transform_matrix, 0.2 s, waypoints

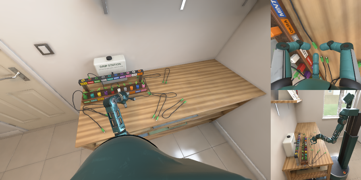R 537 -28 57, 35 -13 -93, -54 78 -32, 28, tips 0 -25 137, 18 10 137, -18 10 136. Base. Camera 104 -19 708, 62 -15 -77, -24 -97 0
matrix: -0.761 -0.543 0.354 0.537 -0.615 0.778 -0.129 -0.028 -0.205 -0.316 -0.926 0.057; gripper: 0.028; thumb: 0.000 -0.025 0.137; index: 0.018 0.010 0.137; middle: -0.018 0.010 0.136
base: 0.000 0.000 0.000

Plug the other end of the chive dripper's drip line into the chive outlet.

matrix: -0.794 -0.518 0.317 0.541 -0.572 0.814 -0.102 -0.025 -0.205 -0.263 -0.943 0.054; gripper: 0.025; thumb: 0.000 -0.023 0.136; index: 0.016 0.009 0.136; middle: -0.017 0.009 0.135
